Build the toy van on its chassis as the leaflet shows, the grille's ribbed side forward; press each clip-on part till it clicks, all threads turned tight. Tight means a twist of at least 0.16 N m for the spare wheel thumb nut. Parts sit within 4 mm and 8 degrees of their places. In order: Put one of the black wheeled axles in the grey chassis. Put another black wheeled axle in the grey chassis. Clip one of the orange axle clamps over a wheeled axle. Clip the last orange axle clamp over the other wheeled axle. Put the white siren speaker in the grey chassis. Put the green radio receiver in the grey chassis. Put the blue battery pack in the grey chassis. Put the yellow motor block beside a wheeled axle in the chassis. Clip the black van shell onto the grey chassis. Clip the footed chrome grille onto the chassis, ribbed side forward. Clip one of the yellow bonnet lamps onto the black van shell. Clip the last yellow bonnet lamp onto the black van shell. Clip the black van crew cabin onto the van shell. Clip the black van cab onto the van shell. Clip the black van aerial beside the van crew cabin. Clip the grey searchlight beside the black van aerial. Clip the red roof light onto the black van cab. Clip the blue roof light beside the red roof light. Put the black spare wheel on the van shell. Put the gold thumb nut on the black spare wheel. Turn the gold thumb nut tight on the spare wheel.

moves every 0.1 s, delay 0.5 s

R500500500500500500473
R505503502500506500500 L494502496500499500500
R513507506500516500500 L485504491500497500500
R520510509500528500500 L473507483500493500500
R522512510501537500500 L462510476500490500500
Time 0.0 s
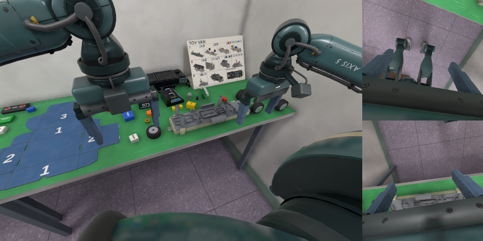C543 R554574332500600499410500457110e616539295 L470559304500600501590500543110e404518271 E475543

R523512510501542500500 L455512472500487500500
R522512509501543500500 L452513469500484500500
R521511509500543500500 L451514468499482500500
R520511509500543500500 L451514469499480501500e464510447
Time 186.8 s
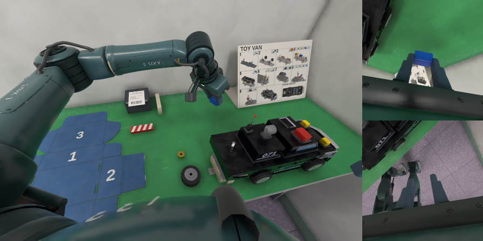C545 R580561276500600500597500477031e632525225 L535578351538587530441499580034e440538326 E516546

L552489475500513500500
L549492477500511500500
L540500482500508499500
L529510487500505499500
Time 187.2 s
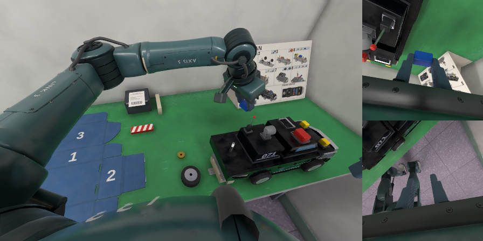C546 R580562276500600499597500477031e632526225 L558575341544588521460498592034e459536325 E516546

L515515493
L505514498
L500509500
hold
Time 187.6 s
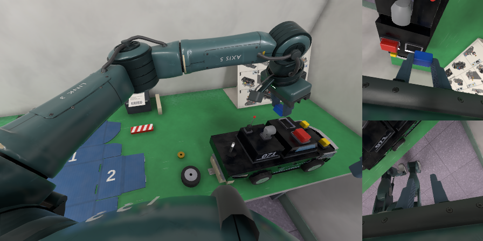C545 R580562276500600500597500477031e632526225 L578572331546588513475499597034e479534319 E516546

hold
hold
L500501501500501500500
L500503501
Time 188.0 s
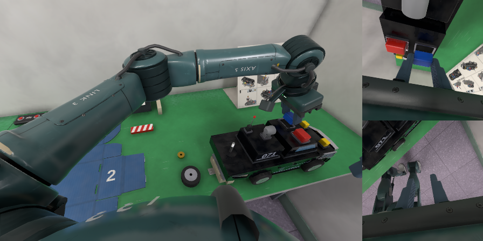C545 R580562276500600500597500477031e632526225 L582577330547587512477498597034e482537317 E516546

L500506500
L500508500
hold
L500502500
hold
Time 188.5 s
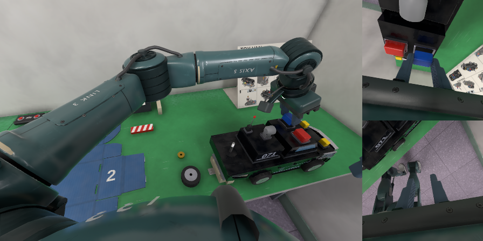C545 R580562276500600500597500477031e632526225 L582578330547587512478498598034e482538317 E516546

hold
L500506500
L500512500
L500517500
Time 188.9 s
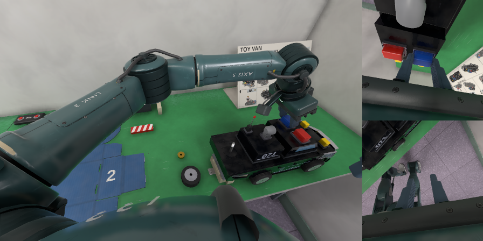C545 R580562276500600500597500477031e632526225 L582580330547587512478498598034e482539317 E516546

L500522500
L500522500
hold
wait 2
L501516500
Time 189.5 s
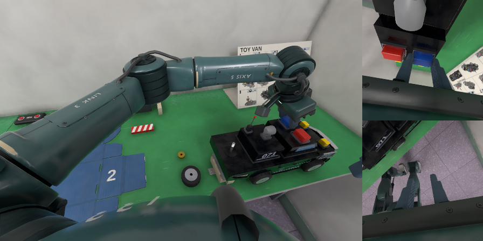C545 R580562276500600500597500477031e633526225 L583581330549587513478498598034e482540318 E516546

L501510500
L501506500
L500502500
L500501500
L500501500499500501510
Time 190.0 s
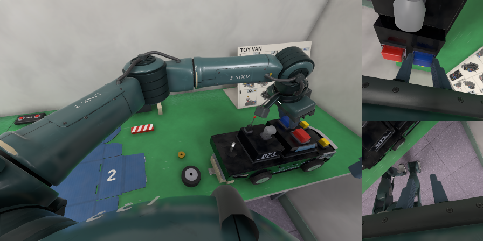C545 R580562276500600500597500477031e633526225 L583581330549586513478498598034e482540318 E516546

L500501500499500501507
hold
hold
L500499500
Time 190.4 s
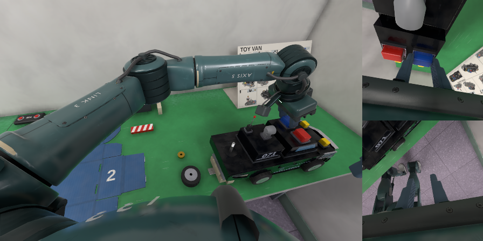C545 R580562276500600500597500477031e632526225 L582580330547587513478498598034e482539317 E516546

L500490500
L500478500
L500464500
L496455499500500500540
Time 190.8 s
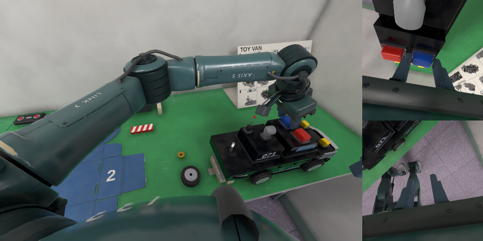C545 R580562276500600500597500477031e632526225 L582581330547588512478499598041e482539317 E516546

L482456495500499502540
L467466490499499504540
L454485485498499507536
L447503483498499510500
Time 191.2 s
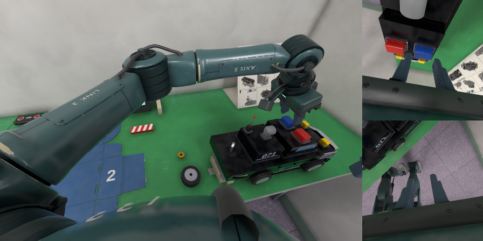C545 R580562276500600500597500477031e632526225 L582572330547588512478499598041e483534317 E516546

L444513482497499512500
L444515481496498512500
L443516481496498513500
L442516481496498513500
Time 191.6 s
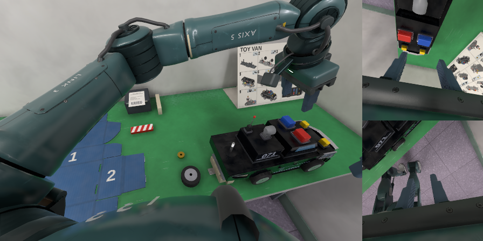C545 R580562276500600500597500477031e632526225 L570558326542590511477499597068e474526320 E516546

L443516481496498513500
L443516481496498513500
L444518481497498513500
L446521481497498511500
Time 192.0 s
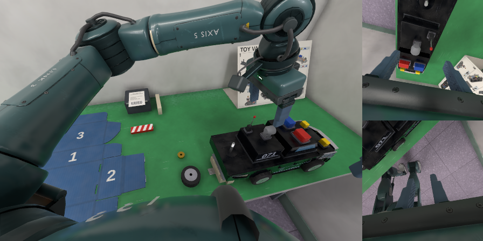C545 R580562276500600500597500477031e632526225 L547563318526596508474499597086e460526324 E516546

L453530483497499508500
L463541487498500506500
L478550492
L490555496
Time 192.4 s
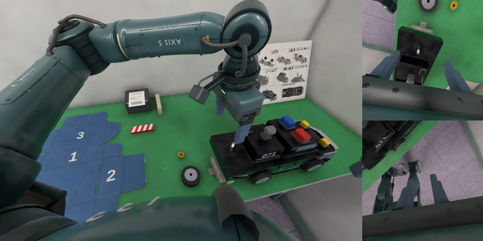C545 R580562276500600500597500477031e632526225 L523570310509600504471499596086e446527325 E516546

L497556498
L499553499
L500545499500499500500
L500537500
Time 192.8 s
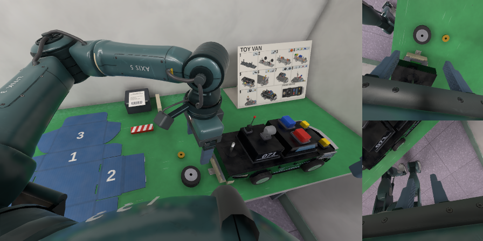C545 R580562276500600500597500477031e632526225 L508586304501600502471499596086e436535326 E516546

L501526500
L501517499
L500509500
hold
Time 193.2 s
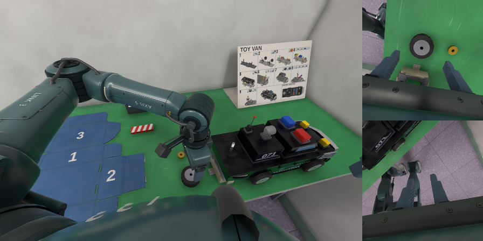C545 R580562276500600500597500477031e632526225 L507608304500600501470499596086e435547325 E516546

hold
hold
hold
hold
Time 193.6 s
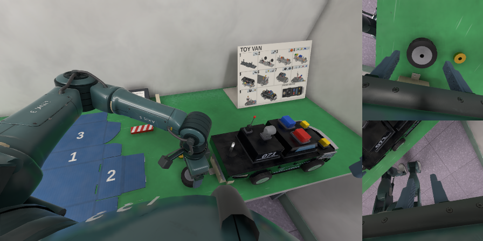C545 R580562276500600500597500477031e632526225 L507617304500600501470499595086e436552324 E516546

L501499500
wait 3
L500506500
L500513499
L499518499
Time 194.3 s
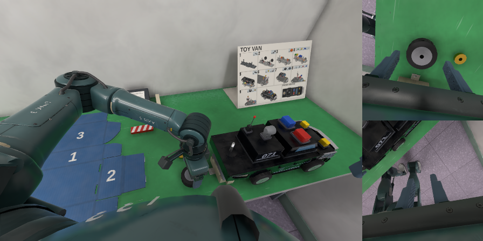C545 R580562276500600500597500477031e632526225 L507616304500600501470499595086e436552324 E516546

L499518499
L500515500
L501510500e502503500
L500505500e501499501
hold
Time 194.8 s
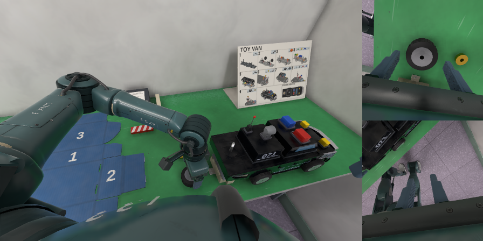C545 R580562276500600500597500477031e632526225 L507620304500600501470499595086e436554324 E516546

hold
L500500500500500500496
hold
L500500500500500500496
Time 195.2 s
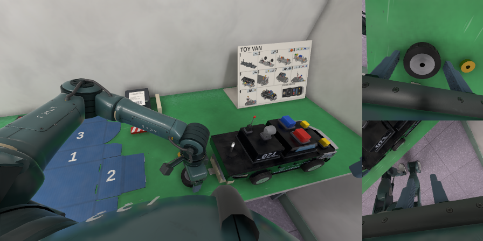C545 R580562276500600500597500477031e632526225 L507625304500600501470499595086e437556324 E516546

L500500499499500500496
hold
L500500500500500500496
hold
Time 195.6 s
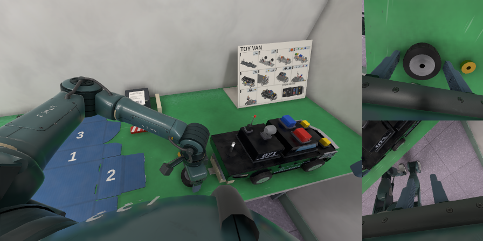C545 R580562276500600500597500477031e632525225 L507625304500600501470499595082e436555324 E516546

L500500500500500500496
hold
L500500500500500500496
hold
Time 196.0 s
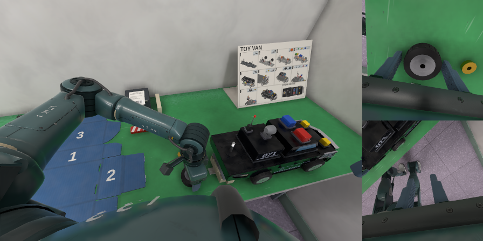C545 R580562276500600500597500477031e632525225 L507625304500600501470499595074e436556324 E516546

L500500500500500500496
hold
hold
hold
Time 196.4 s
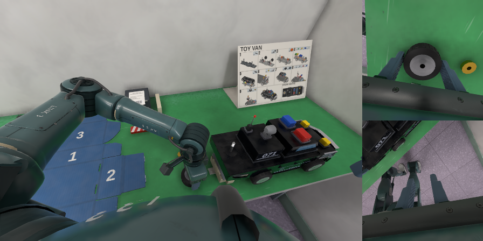C545 R580562276500600500597500477031e632525225 L507625304500600501470499595066e436556324 E516546

L500500500500500500496
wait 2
L500490500
L500478501
L500463501
L500454500
L500447500
L500445501
L503444502
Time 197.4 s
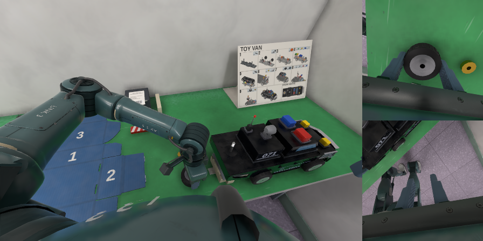C546 R580562276500600500597500477031e632525225 L507622304500600501470499595065e436553324 E516546

L509447503
L524457507500502500500
L539468510500504500500
L548482513500504500500
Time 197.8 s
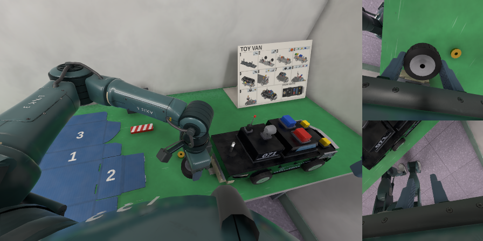C545 R580562276500600500597500477031e632525225 L507602304500600501470499595065e435542325 E516546

L549492513500504500500
L543499512501504500500
L535502510
L521508506501501499500
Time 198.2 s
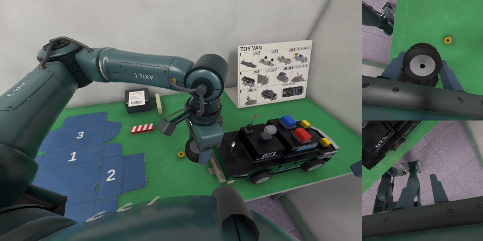C545 R580562276500600500597500477031e632525225 L514581306500600501472499596065e445533326 E516546

L509512503
L502509501
hold
hold
